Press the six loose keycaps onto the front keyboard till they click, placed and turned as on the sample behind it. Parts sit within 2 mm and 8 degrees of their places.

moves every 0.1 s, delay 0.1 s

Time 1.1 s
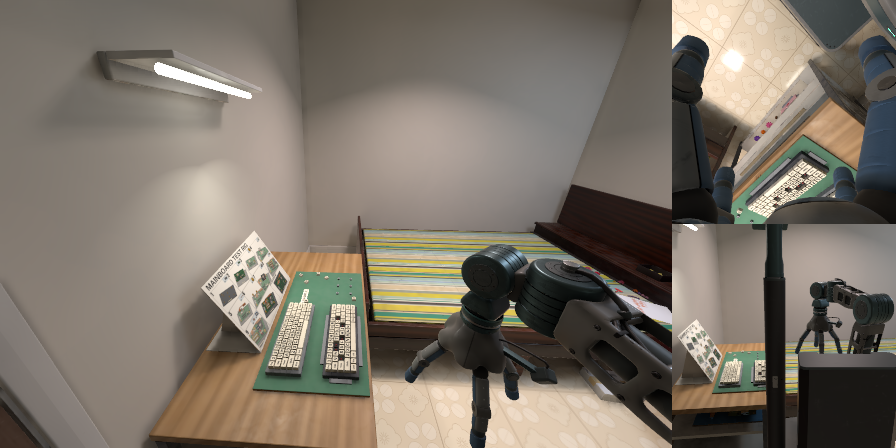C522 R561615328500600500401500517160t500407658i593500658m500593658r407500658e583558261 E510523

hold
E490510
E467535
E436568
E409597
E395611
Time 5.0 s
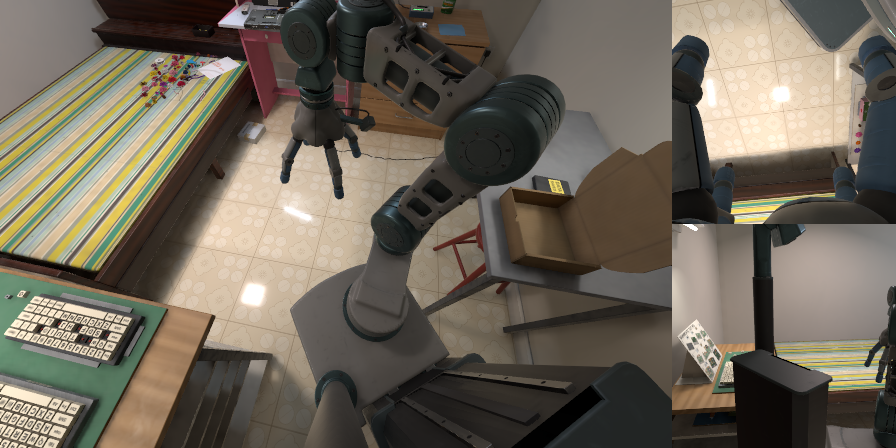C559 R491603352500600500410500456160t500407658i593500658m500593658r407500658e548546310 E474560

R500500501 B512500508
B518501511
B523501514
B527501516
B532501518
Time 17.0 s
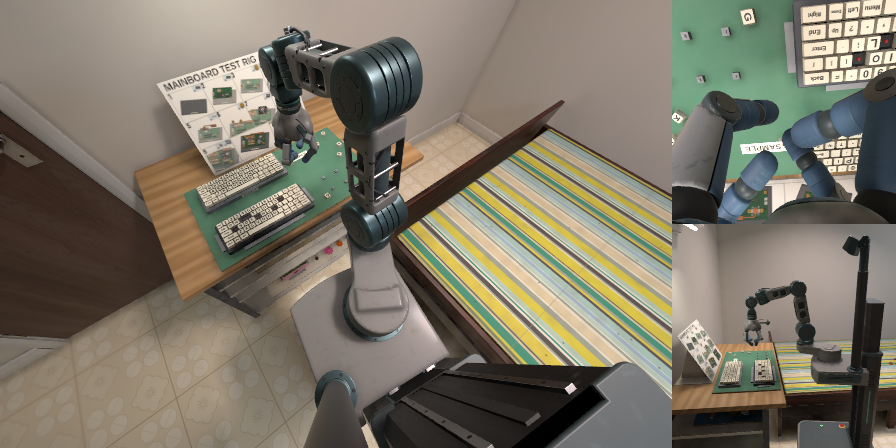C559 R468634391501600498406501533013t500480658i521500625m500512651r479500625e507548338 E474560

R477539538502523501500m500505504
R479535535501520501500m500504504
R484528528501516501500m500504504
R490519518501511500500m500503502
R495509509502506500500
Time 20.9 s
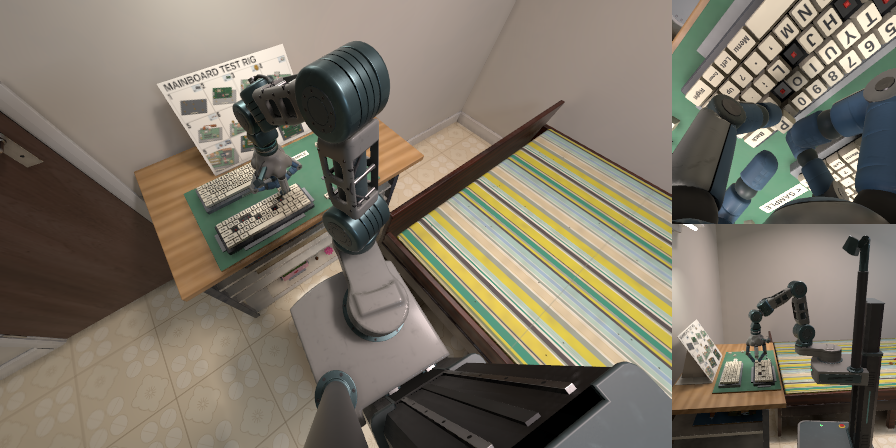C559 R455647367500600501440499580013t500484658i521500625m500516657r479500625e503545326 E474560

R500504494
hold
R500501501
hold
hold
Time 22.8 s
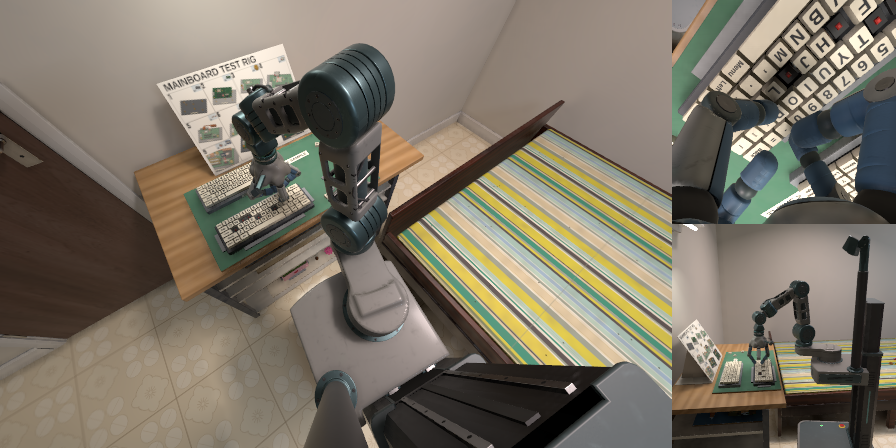C559 R453648366496600506441493581021t500480658i521500625m500520657r479500625e504545324 E474560

R497500505504500503500
R498502502502500502500
R499503501
R500504500
R500505500
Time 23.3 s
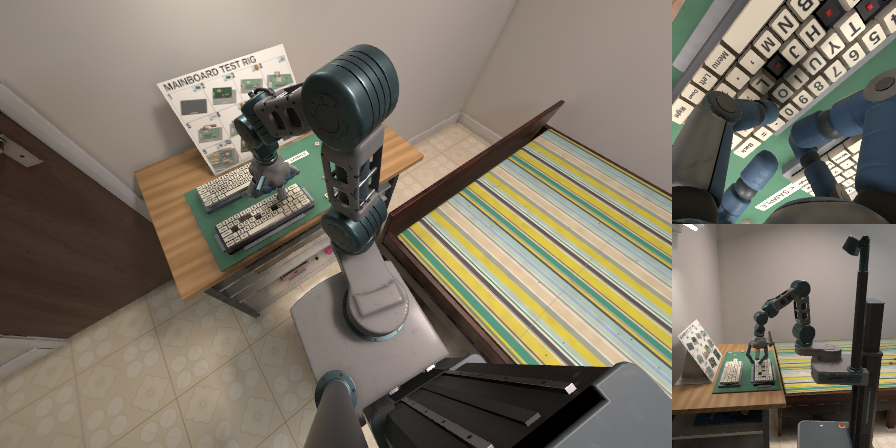C559 R452649368493599510442488580021t500480657i521500625m500520657r479500625e504545324 E474560

R500507500
R499508501t500498501
R499509501t500495503
R499510501t500493504
R499510501t500490505
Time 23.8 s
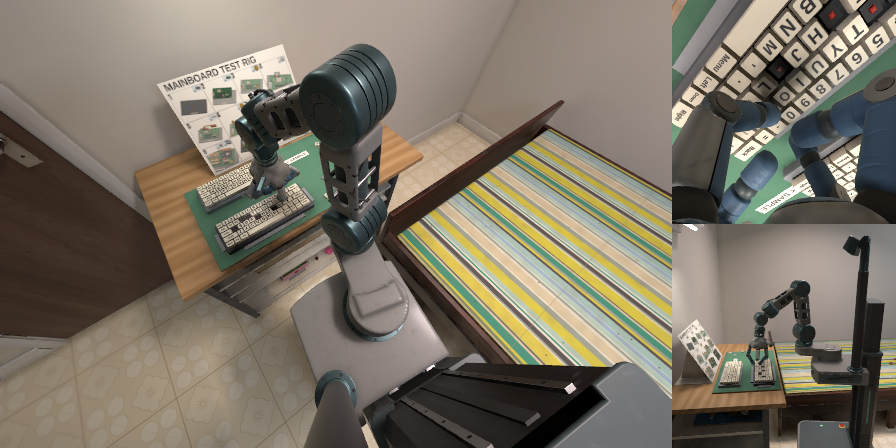C559 R452649368493599509442488580018t500482656i521500625m500520657r479500625e503545325 E474560

Rt500488506
Rt500485507
Rt500484507
R499510501t500483507
R500507501t500482507
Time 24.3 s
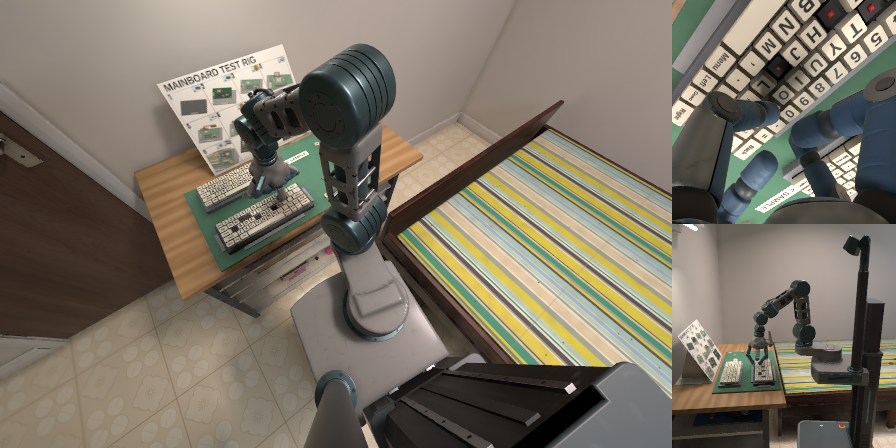C559 R452649368493599509442488580020t500481657i521500625m500520657r479500625e503545325 E474560

R500503500t500482507
R501497500499500499500
R506492499497500498500t500486503
R519493501496499497500t500496499
R534496504495498496500t500510495
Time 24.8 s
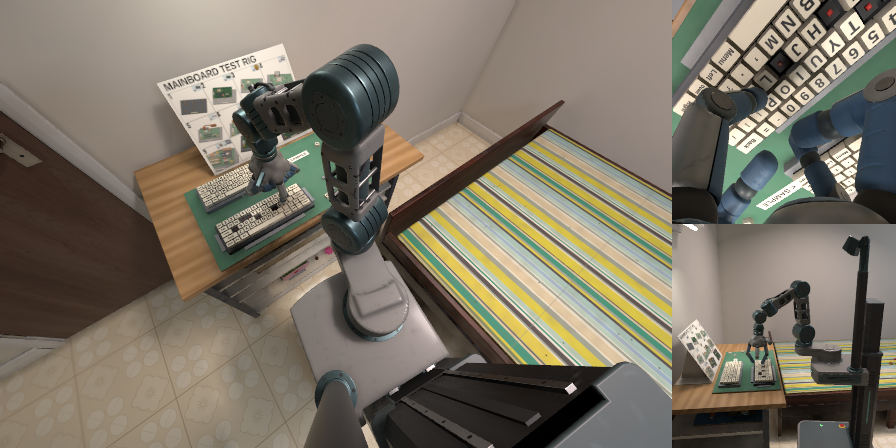C559 R455646368496600506441493580036t500465663i521500625m500520657r479500625e506545324 E474560

R552502506495497496500t500513495
R565507506496497497500t500511497e535498498
R567512506498497499500
R561517505499497499500t500503499
R541515503500498499500
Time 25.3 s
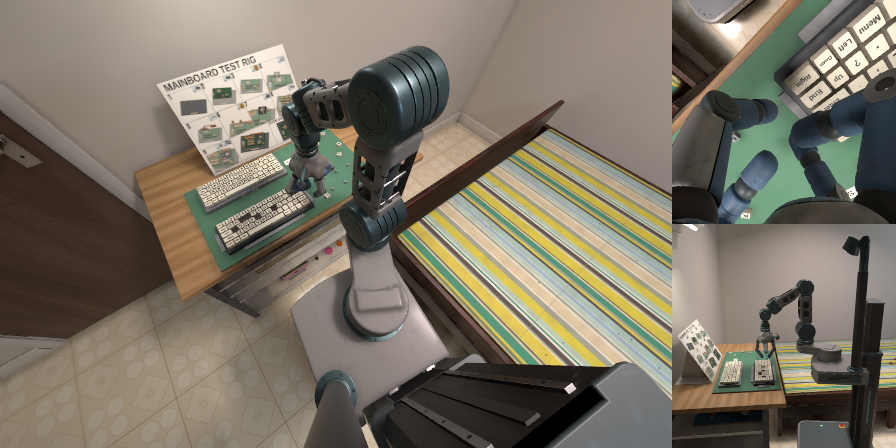C559 R483650371499600500437500578022t500479658i521500625m500520657r479500625e518545323 E474560

R522509502
R509504501
hold
hold
R499500500500499500500
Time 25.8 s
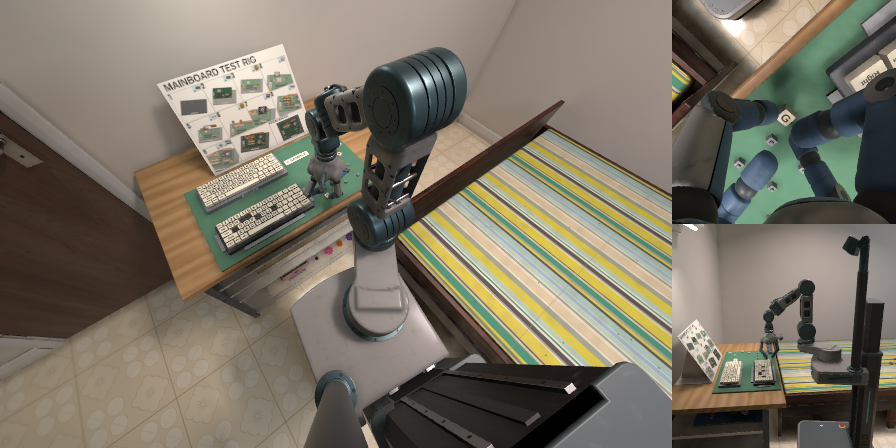C559 R493653372500600500436500577021t500480657i521500625m500520657r479500625e524545323 E474560

hold
R500500500500500500500
hold
R500503500
R499506501
R499507501
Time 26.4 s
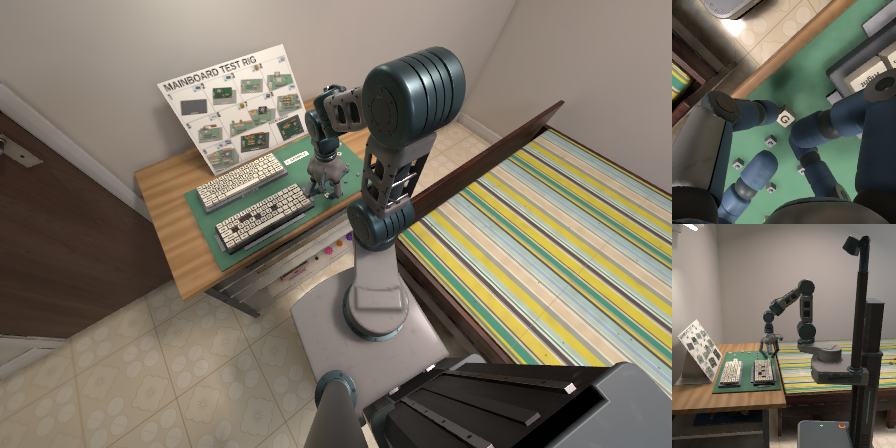C559 R493654372500600500435500576021t500480657i521500625m500520657r479500625e523545323 E474560

R500506500
R500505500
R500503500
hold
hold
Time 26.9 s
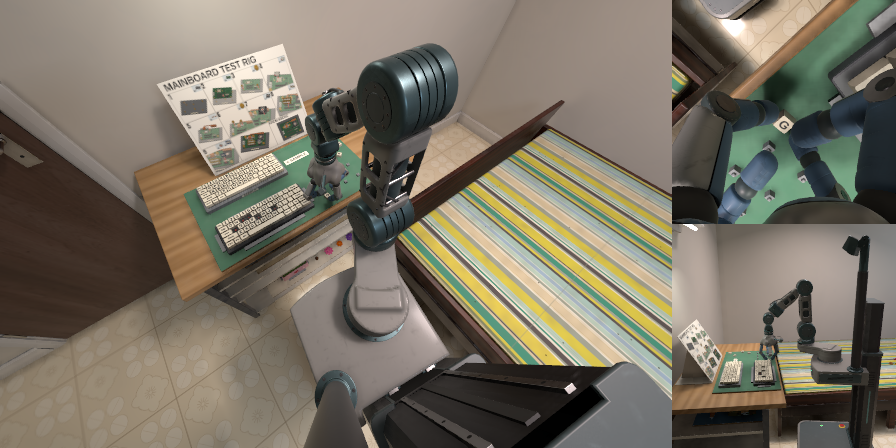C559 R492657372500600500435500576021t500480657i521500625m500520657r479500625e522545325 E474560

Rt500504500m500496500
hold
hold
hold
hold
hold
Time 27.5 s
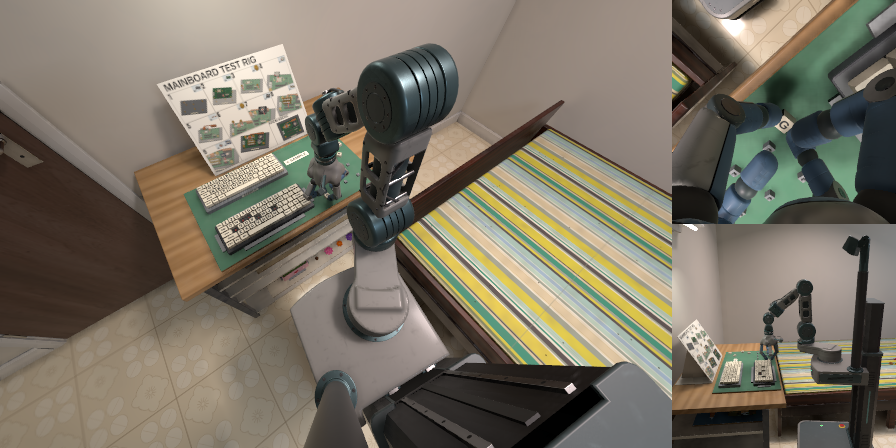C559 R492657372500600500435500576013t500484657i521500625m500516657r479500625e522545325 E474560

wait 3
R500498500
R500496500
R500494500
R500492500
R500494500
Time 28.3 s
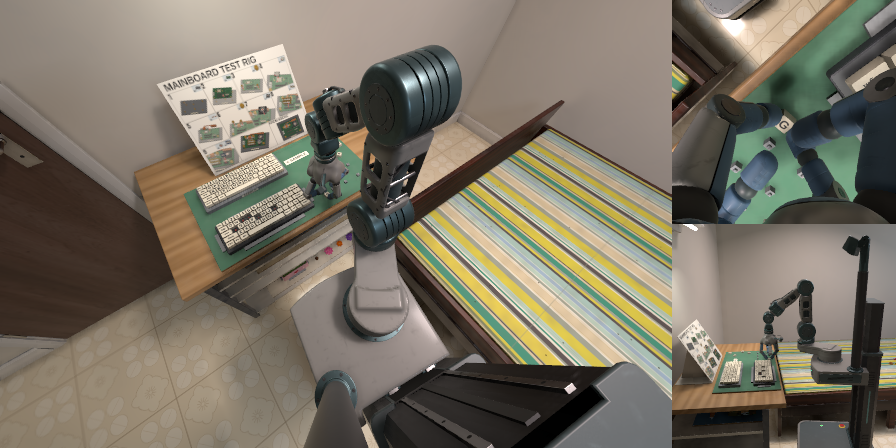C559 R492655372500600500435500576013t500484657i521500625m500516657r479500625e523545324 E474560

hold
hold
R498498499500502500500
R494495497500505500500
R484489493500513500500
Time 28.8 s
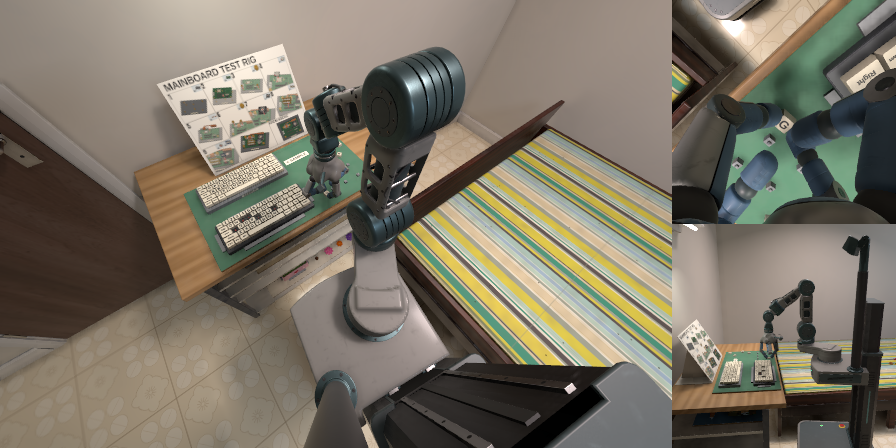C559 R492653371500600500437500578013t500484657i521500625m500516657r479500625e523545323 E474560

R474484488500523500500
R462484483500533500500
R454488479499541500500
R449493477499546500500
R448497476500547500500
